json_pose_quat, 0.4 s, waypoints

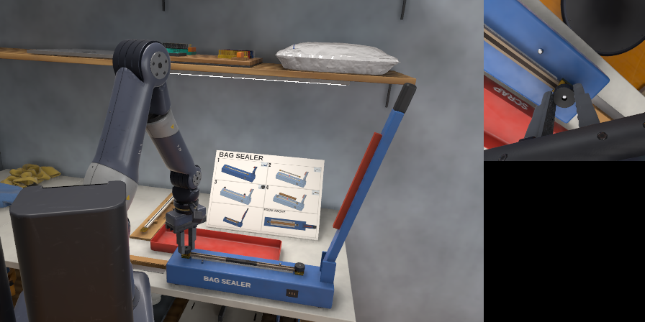R 271 -222 102, -1 0 -100, -47 88 0, 26. Base. Camera -655 -75 685, 90 -30 -32, -30 -95 5
{"arm": {"position": [0.271, -0.222, 0.102], "rotation": [0.006, 0.242, -0.970, 0.000], "gripper": 0.026}, "base": [0.000, 0.000, 0.000]}

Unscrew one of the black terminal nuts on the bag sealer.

{"arm": {"position": [0.272, -0.222, 0.101], "rotation": [0.003, 0.622, -0.783, -0.004], "gripper": 0.000}}
